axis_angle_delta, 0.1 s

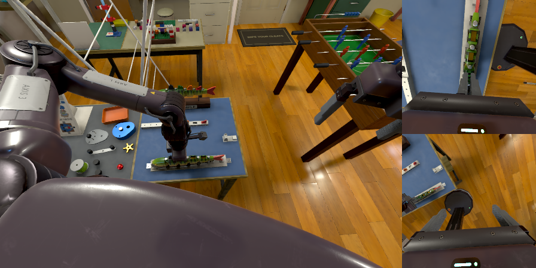R 384 -220 1229, 0 0 -100, 0 -100 0, 110. L 340 174 887, 0 0 -100, -92 -39 0, 5. Base. Head 18 59. Camera 115 19 1500, 49 16 -86, 30 -95 0

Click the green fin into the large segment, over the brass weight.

right position: 0.2 0.0 0.0; rotation: -0.67 0.74 -0.02 0.1
left position: 0.0 0.0 -1.3; rotation: -0.67 0.71 0.23 0.3; gripper: 0.0
base: 0.0 0.0 0.0
